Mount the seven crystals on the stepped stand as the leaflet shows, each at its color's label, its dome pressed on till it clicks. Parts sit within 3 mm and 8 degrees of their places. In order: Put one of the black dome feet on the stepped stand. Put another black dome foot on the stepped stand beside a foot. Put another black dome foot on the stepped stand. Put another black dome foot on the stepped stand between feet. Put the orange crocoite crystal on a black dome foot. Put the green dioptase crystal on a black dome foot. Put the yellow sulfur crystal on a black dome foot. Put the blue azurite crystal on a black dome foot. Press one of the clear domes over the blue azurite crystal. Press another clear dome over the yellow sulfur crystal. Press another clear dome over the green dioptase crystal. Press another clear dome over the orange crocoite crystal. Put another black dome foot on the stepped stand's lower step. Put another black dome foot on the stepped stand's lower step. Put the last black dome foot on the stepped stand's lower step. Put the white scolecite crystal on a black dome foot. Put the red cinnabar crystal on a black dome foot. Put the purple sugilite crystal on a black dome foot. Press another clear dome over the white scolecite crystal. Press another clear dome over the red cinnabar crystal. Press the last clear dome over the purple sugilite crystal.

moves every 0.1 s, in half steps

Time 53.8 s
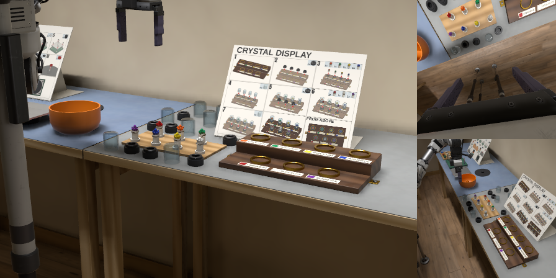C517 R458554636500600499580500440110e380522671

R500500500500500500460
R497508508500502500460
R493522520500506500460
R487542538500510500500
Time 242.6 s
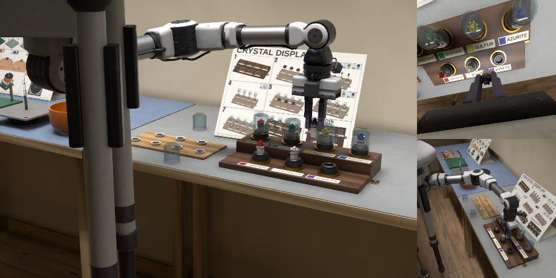C517 R567605619499600500587501450021e486553650

R553538472
R531544486
R512536497
R502526501
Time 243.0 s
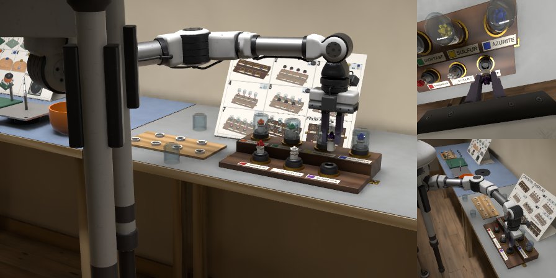C517 R577613613500600500587500450021e492557642

R499514502
R499506502
R500502500
hold
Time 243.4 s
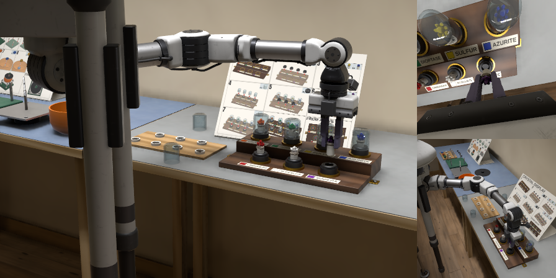C517 R577615614500600500587500450021e492558643

hold
R498518503
R498536506
R499542504
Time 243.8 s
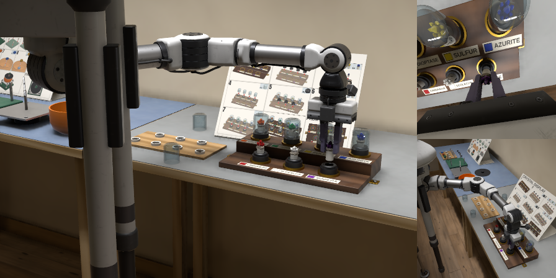C517 R577620614500600500587500450021e491559643

R500536500
R500528500
R500524500
R500514500
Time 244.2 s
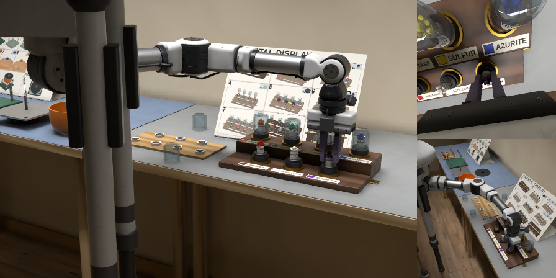C517 R577625614500600500587500450021e492563643

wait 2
R500504500500500500540
R500504500500500500540
R500504500500500500540
R500504500500500500540
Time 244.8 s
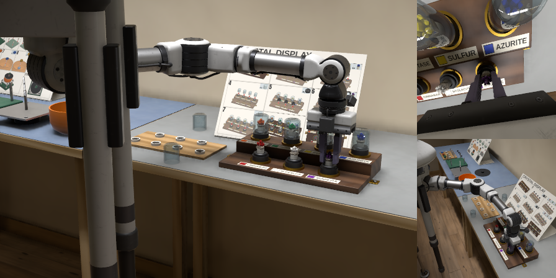C517 R577626614500600500587500450029e491563643

R500500500500500500535
hold
hold
hold
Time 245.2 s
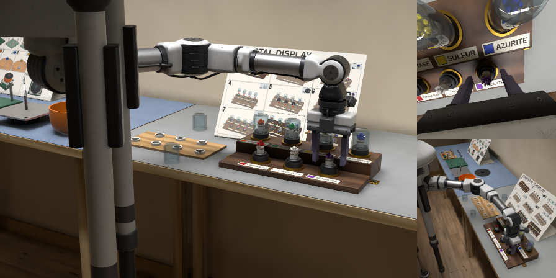C517 R577626614500600500587500450061e491563643

R500490500
R500472500
R498446503
R496424509
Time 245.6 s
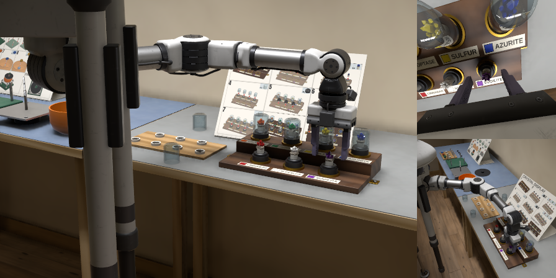C517 R577620614500600500587500450064e491560644

R488412523
R479412542
R469426562
R461448578e456482552
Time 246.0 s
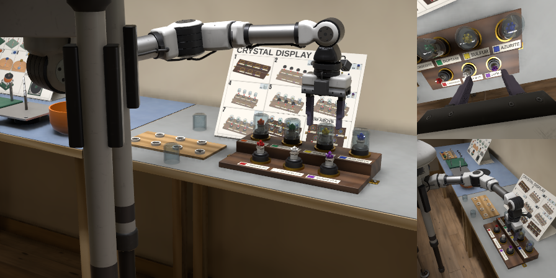C517 R573602623500600500587500450064e487551649

R453470590
R449486594
R446492595
R443496592
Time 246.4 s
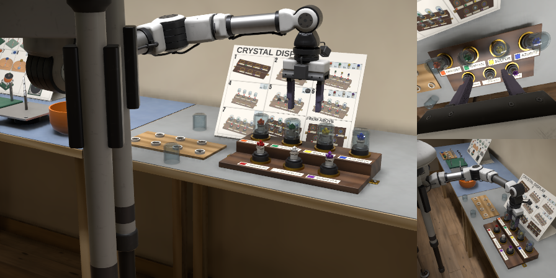C517 R562598642500600500587500450064e475550662

R442496591
R438496589
R436496589
R432496587502500501500
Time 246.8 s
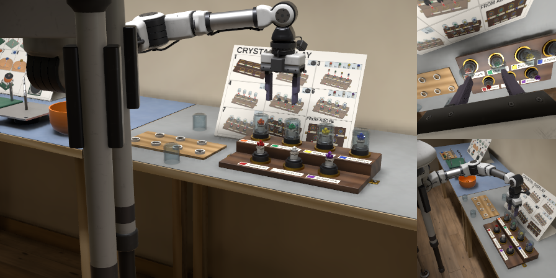C517 R549597661500600500587499450064e461550673

R434496585
R432496584
R432496584
R430496583
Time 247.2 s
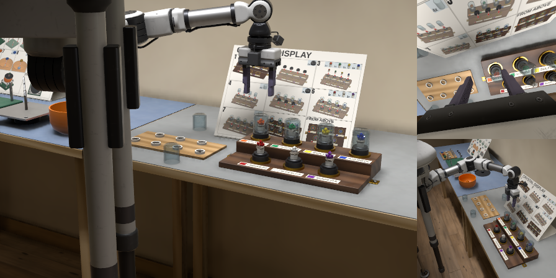C517 R535596679500600500587500450064e446549680

R430496583
R430496583
R430496583
R429498582
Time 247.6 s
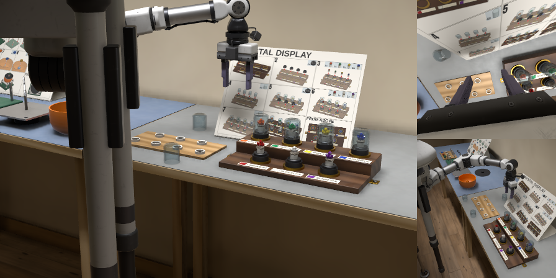C517 R520595696500600500587500450064e432549684

R429502582
R429508582
R432520581
R433530580e456522505
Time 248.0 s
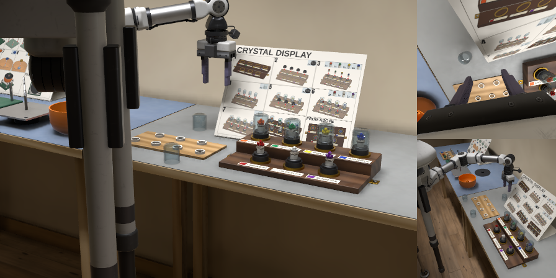C517 R507596711500600500587500450064e420551685

R440546570e462528504
R450564560e472536504
R466572542
R480572523
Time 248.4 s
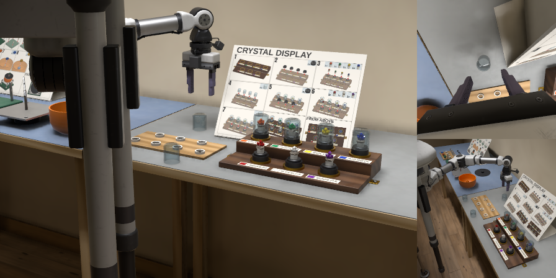C517 R495609726500600500587500450064e414558686

R491558508
R498542503
R500524500
R500514500
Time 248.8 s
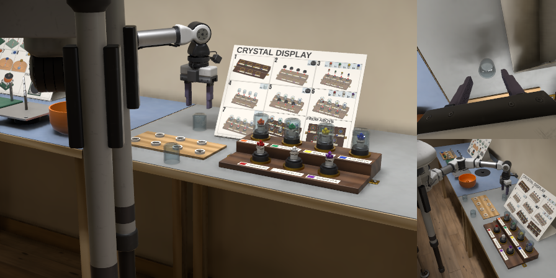C517 R493618727500600500587500450064e413562686

R500506500
hold
hold
R501522498
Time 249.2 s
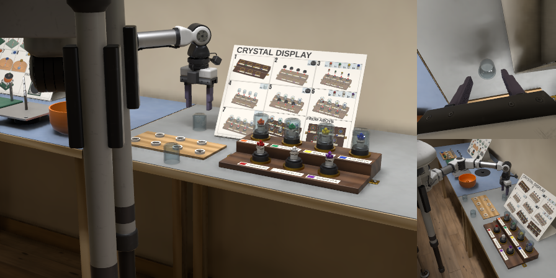C517 R493620727500600500587500450064e413563686

R502542497
R502550497
R501544498
R500532500
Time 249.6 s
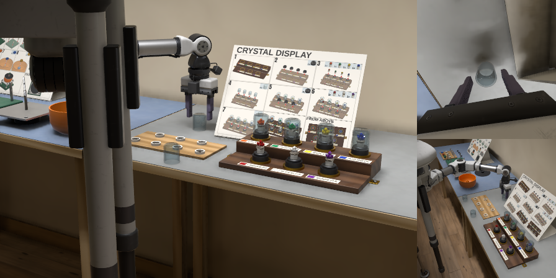C517 R494629726500600500587500450064e413567686

R499520502
R500508500
hold
hold
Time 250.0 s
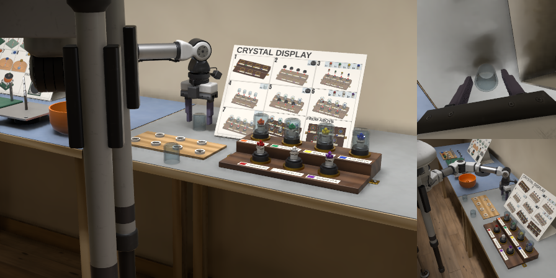C517 R494631726500600500587500450064e413568686

R500500500500500500472
hold
hold
hold
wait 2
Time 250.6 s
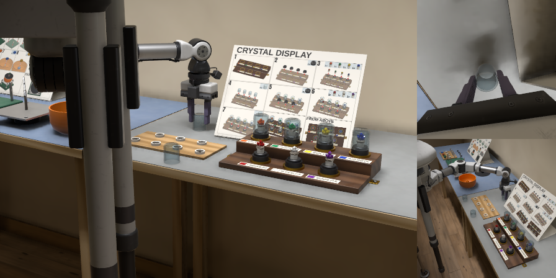C517 R494631726500600500587500450044e413568686

hold
hold
R500490500
R500470500500500500490
R501446496
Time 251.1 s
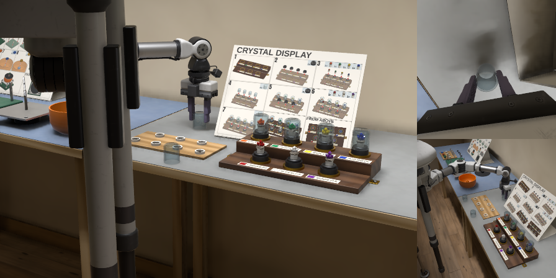C517 R494629726500600500587500450044e413567686

R502424487
R508414469
R516418445
R523432422
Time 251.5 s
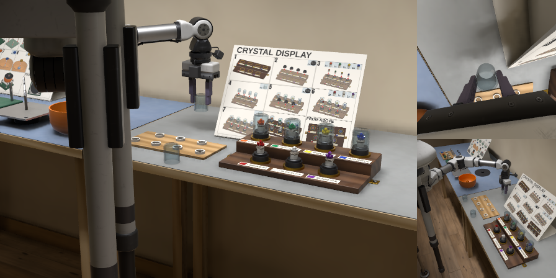C517 R496612720500600500587500450043e412559686

R527450408e503482500
R528470399e507496500
R532484394e510496500
R535494394e520496500
